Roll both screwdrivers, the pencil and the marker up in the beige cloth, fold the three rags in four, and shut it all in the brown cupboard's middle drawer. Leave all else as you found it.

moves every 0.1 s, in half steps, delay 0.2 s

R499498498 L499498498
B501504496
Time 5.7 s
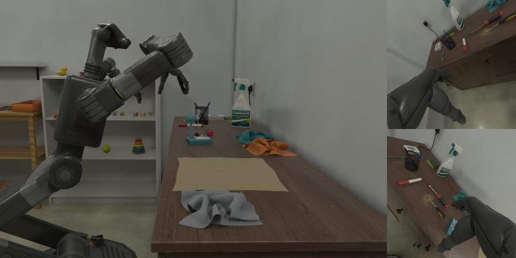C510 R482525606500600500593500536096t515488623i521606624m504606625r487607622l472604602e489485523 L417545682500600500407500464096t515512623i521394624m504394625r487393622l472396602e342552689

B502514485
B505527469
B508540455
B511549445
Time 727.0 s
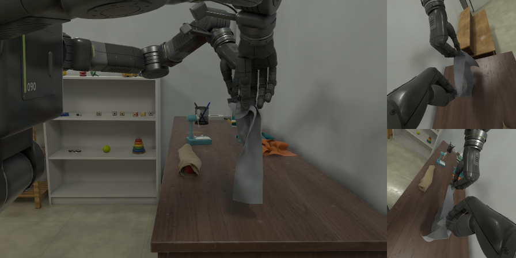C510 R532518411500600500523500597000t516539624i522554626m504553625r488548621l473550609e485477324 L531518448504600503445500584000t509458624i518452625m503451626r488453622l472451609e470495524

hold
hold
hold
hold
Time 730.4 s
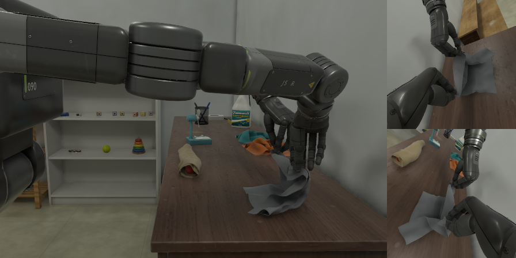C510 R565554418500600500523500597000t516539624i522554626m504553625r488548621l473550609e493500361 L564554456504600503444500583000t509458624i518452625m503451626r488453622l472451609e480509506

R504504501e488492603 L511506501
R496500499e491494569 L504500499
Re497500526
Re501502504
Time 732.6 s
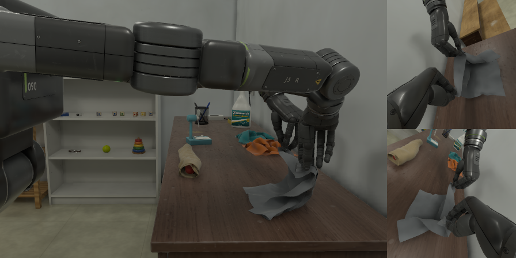C510 R567549416500600500523500597000t516539624i522554626m504553625r488548621l473550609e494497360 L566549453505600503444500583000t509458624i518452625m503451626r488453622l472451609e481506504

R489448482 L489448482
R491448482501498502500 L491448482
R491448482 L491448482
R490450480 L490450480502502501500
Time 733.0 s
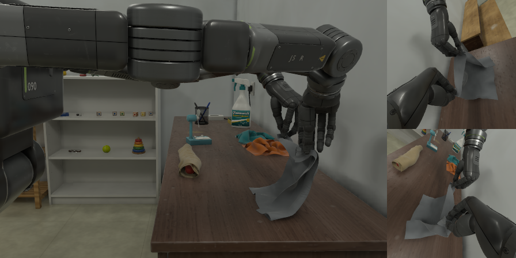C510 R565539413500600500523500597000t516539624i522554626m504553625r488548621l473550609e494492354 L565539450505600502444501583000t509458624i518452625m503451626r488453622l472451609e482502504

R489454476 L489454476
R489460470 L489458470
R491462463e494478471 L491464463
R490466457 L492466457
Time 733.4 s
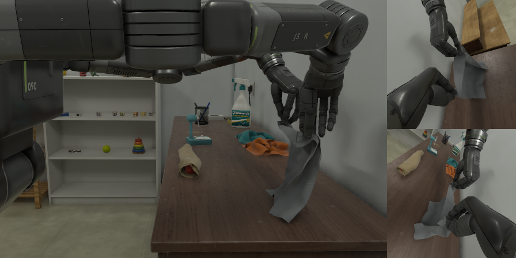C510 R564530408500600500522500597000t516539624i522554626m504554625r488548621l473550609e493488349 L563530445504600504445499584000t509458624i518452625m503451626r488453622l472451609e483498502

R491470455 L491468455
R491472455 L491470455e508480477
R491472455 L491472455e509480474
R491470455 L492470457e511480472
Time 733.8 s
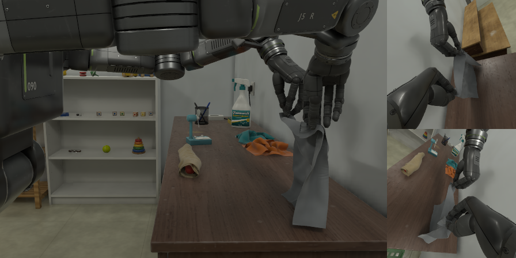C510 R563524399500600500523500597000t516539624i522554626m504553625r488548621l473550609e492485342 L562524437504600504445499584000t509458624i518452625m503451626r488453622l472451609e485494498

R489470455 L489472455e509484473
R491472455 L491472455
R491478453 L491478453
R491484455 L491484455
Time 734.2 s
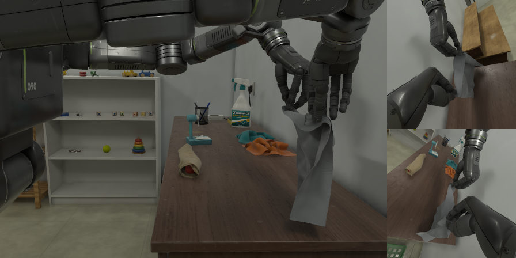C510 R562520391500600500522500597000t516539624i522554626m504553625r488548621l473550609e490483335 L561520429504600504445499584000t509458624i518452625m503451626r488453622l472451609e487491493

R490492457 L490492457
R491498461 L491498463
R492502473 L492500473
R495500483 L495500483
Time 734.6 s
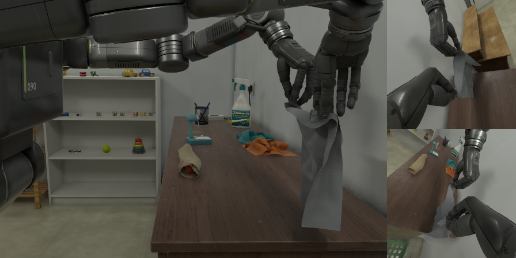C510 R560518383500600500522500597000t516539624i522554626m504554625r488548621l473550609e488483330 L559518420504600504445499584000t509458624i518452625m503451626r488453622l472451609e488489488

R496500495
R498498499
hold
hold
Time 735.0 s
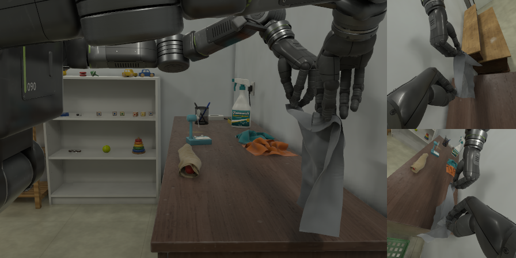C510 R560519380499600500522500597000t516539624i522554626m504554625r488548621l473550609e488483328 L559518418504600504445499584000t509458624i518452625m503451626r488453622l472451609e489490486

hold
hold
hold
hold
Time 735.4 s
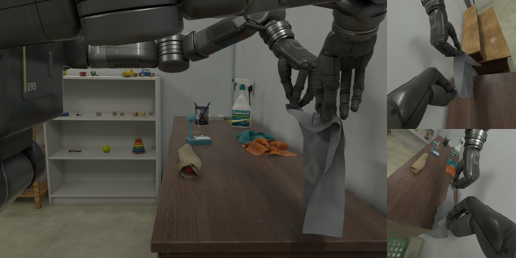C510 R560518380499600500522500597000t516539624i522554626m504554625r488548621l473550609e488483328 L559518418504600504445499584000t509458624i518452625m503451626r488453622l472451609e489490486

hold
R495498504 L497498503
hold
L497498503
